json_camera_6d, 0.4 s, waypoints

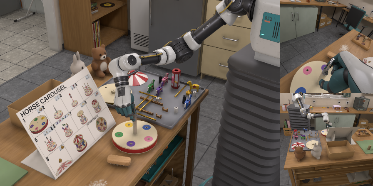R -27 98 1581, 34 82 47, -15 53 -83, 14, tips 15 26 124, 15 68 125, 6 43 74, -10 40 66, -21 40 59. Base. Camera 1860, 0 -84 -54
{"arm": {"position": [-0.027, 0.098, 1.581], "rotation": [0.930, -0.207, -0.305, -0.153, 0.535, -0.831], "gripper": 0.014, "thumb": [0.015, 0.026, 0.124], "index": [0.015, 0.068, 0.125], "middle": [0.006, 0.043, 0.074], "ring": [-0.010, 0.040, 0.066], "little": [-0.021, 0.040, 0.059]}, "base": [0.000, 0.000, 0.000]}

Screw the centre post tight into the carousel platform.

{"arm": {"position": [-0.027, 0.098, 1.578], "rotation": [0.871, -0.479, 0.114, 0.376, 0.497, -0.782], "gripper": 0.014, "thumb": [0.015, 0.026, 0.124], "index": [0.015, 0.068, 0.125], "middle": [0.006, 0.044, 0.074], "ring": [-0.010, 0.040, 0.065], "little": [-0.022, 0.040, 0.059]}, "base": [0.000, 0.000, 0.000]}
